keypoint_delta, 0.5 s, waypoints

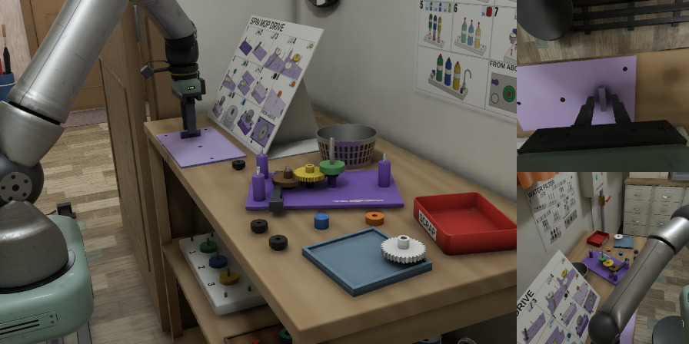R -188 381 1341, 0 100 0, -36 0 93, 32. Base. Camera 1214, -2 35 93, 100 5 0

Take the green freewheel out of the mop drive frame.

R546452443509500475490500527 B500500500
